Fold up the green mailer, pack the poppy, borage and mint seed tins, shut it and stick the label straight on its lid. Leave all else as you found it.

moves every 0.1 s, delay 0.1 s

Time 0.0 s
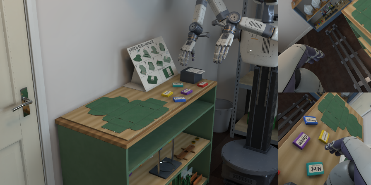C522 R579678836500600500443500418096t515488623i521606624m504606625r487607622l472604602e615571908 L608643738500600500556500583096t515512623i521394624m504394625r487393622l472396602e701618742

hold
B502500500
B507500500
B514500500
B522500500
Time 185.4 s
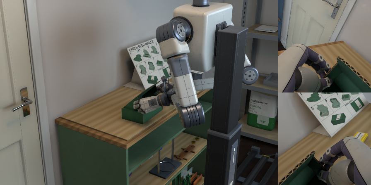C522 R522695740417553515513494599000t515538624i524554626m507552624r490543556l478542551e639656709 L496695696448552567581506558000t514462625i524445625m507448626r490457556l478458551e553662598

R506503495498512500500e492504493 Lt500501500i500499500m500499500
R505503496499509500500e494503496 Lt500503500i500496500m500496500
Re497501499 L503498497t500505499i500494500m500493500
R502502500500500499500 L513488490499501499500t500517499i500483500m499485500r500500503l500501501
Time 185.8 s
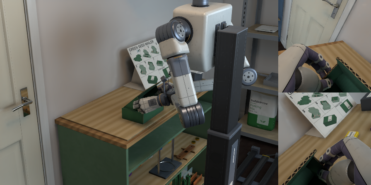C522 R523695739419553524525495597000t515539624i524555626m507553625r490543556l478542551e637657707 L496695696448552567581506558006t515465625i524443625m507446625r490457556l478458551e553662598

R501502500i498492497m500498499 L521479483498502498500t501530498i500475500m500474500r500501504l501502505
L518478478497504497500t500522499i500480500r500502507l500502504
L509483478495507495500t500511500m500485500l501502506
L498489480492511493500m500494500r500500503
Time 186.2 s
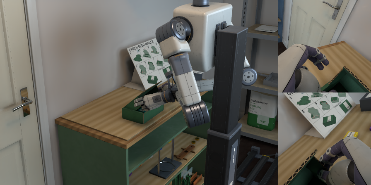C522 R523695739419553524526495597000t515539624i523554626m507552625r490543556l478542551e636657706 L502688689452556568583505555056t515491624i524419625m507421625r490459562l478460555e556657591

L492493482490514491500t500499501r500500502l501500504
L489496484489515491500r500500502l500500502e470490473
L489496487489515491500t500499500e465492477
L487495492489514491500r500501501
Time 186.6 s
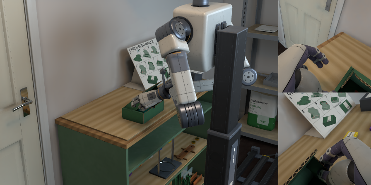C522 R523695739419553524526495597000t515539624i523554626m507552625r490543556l478542551e636657706 L500685681476572565594500535058t515490625i524418625m506417625r490459565l479461559e545652577

L486495496489514490500r500501501
L485495502489515490500
L485495506489515491500
L485494511489515491500e454508515
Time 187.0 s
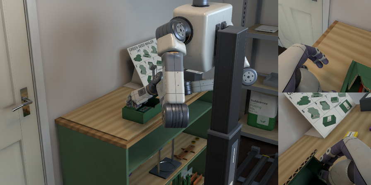C522 R523695739419553524526495597000t515539624i523554626m507552625r490543556l478542551e636657706 L495684681498583556598491516057t515489624i524418625m506417625r490460566l478461559e530652576

L485494514489515490500e453510521
L483494517489515490500e454510527
L483495518489515490500e457509531
L484495518489514490500e459507533
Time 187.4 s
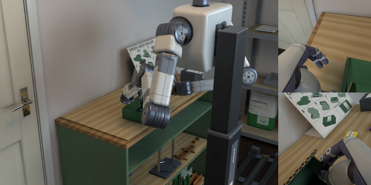C522 R523695739419553524526495597000t515539624i523554626m507552625r490543556l478542551e636657706 L489682687520589541598479498057t515489624i524418625m506417625r490460566l478461559e511656586

L484495518489514490500
L485495518489515490500
L485495518490515490500
L486496519490515490500
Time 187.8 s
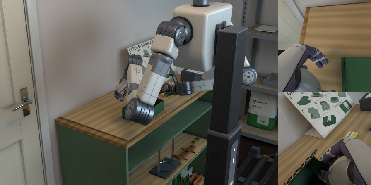C522 R523695739419553524526495597000t515539624i523554626m507552625r490543556l478542551e636657706 L483680693539590522592464483057t515489624i524418625m506417625r490460566l478461559e496657600

L488498520489515491500
L491500524489515491500
L493503529489515491500
Rt499512496m499499500 L498507536489514490500e477492552
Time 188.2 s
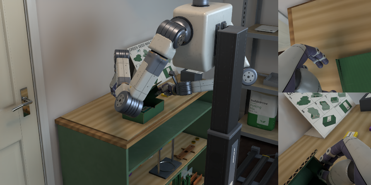C522 R523695739419553524526495597000t515539624i523554626m507552625r490543556l478542551e636657706 L480679700551586502583451472057t515489624i524418625m506417625r490460566l478461559e488656613

L503511541489514490500e474485553
L507514544489514491500e475479553
L508516543490515491500e483480555
L509517540490514491500e492482553
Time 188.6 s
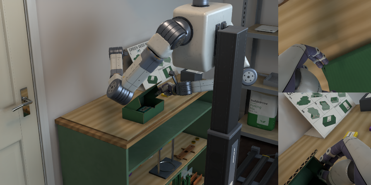C522 R523695739419553524526495597000t515539624i523554626m506553625r490543556l478542551e636657706 L482683715560577477569436466057t515489624i524418625m506417625r490460566l478461559e478651634

L511520535491512492500e495481548
L515527527495507496500e495482533
L518533519e496488519
L519528507e500498505
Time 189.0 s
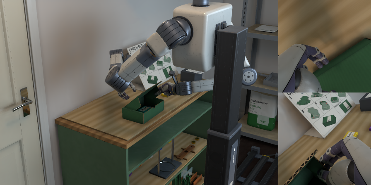C522 R523695739419553524526495597000t515539624i523554626m506552625r490543556l478542551e636657706 L487692728562567461557426464057t515489624i524418625m506417625r490460566l478461559e475643653

L516518499
L510509496
L503503498500500500500
hold
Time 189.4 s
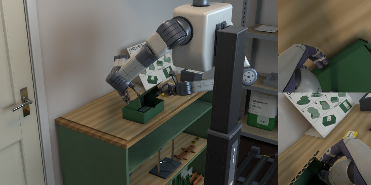C522 R524695739419554524525495597000t515539624i523554626m506552625r490543556l478542551e637657706 L492699728563568461557426464057t514490624i524418625m506417625r490460566l478461559e476643654

Lt501499500
hold
Rt500506498i499496499 L503501499501500501500
Rt500499500i500501500m500501500 L507502498501501502500
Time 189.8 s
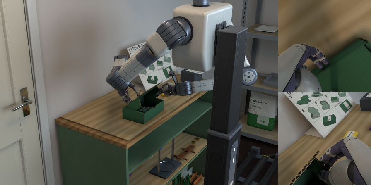C522 R524695739419554524525495597000t515539624i523554626m506552625r490543556l478542551e637657707 L492699728563568461557426464057t514490624i524418625m506417625r490460566l478461559e476643655

Rt500498500i500502500m500503500 L505502498
Rt500496500i500505500m500505500 L501502499500500500500
R507493497t501489500i500509500m500513500r500499502l500499502e508497507 L497501500500499499500t503500501
R521481490t501488500i500512500m500512500r500499504l501498503e521488506
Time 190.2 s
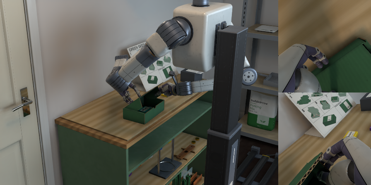C522 R524695739419554524525495597007t514535624i523557626m506556625r490543556l478542551e637657707 L492699728562568461557427463057t514490624i524418625m506417625r490460566l478461559e476643654

R530476491501498498500t500493500i500509500m500509500r500497505l501497504e531481508
R530478498503495495500t500498500r500499506l501499505 Lt502498500
R524485509506491492500i500501500r500500504
R519492516508488489500r500500504l500500503
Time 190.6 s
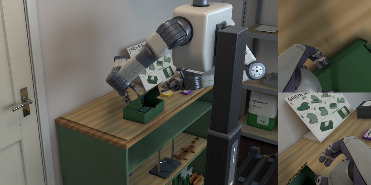C522 R536686737421558520518490598026t515526624i523568626m506567625r490541563l479539557e649649713 L492699728563568461557427463057t515490625i524418625m506417625r490460566l478461559e476643654

R515496517509486488500r500500502 L503502500502500504500t501498500
R513498512509486487500r500500502l500500502 L508502498505501510500t501498499
R510499506508486488500 L512503495509501514500
R508500501508486487500r500500501 L511503494511501516500
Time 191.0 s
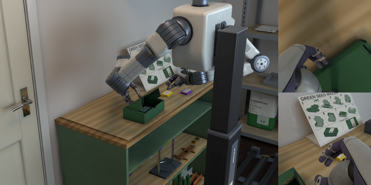C522 R541686742428568514499478598026t515526624i523568626m506567625r490541565l478539559e655644723 L493699728556574464562433460058t515490624i524418625m506417625r490460566l478461559e476644652

R505501498509486487500 L508505495511500517500
R503501496509487487500e502494521 L507505496511500517500
R502502495509487488500 L506506496511500516500
R502502493509486488500 L505505497509500515500t501499501
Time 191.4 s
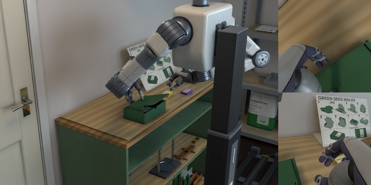C522 R543686741440579510473468591026t515526624i523568626m506567625r490540566l478539560e658640734 L496701727535591478576458450056t515489624i524418625m506417625r490460566l478461559e476647644

R501503492509486487500 L505505497508500512500
R500503491508486487500 L504504497506500509500
R499503490508486487500 L502504498504500506500
R498503488508486487500
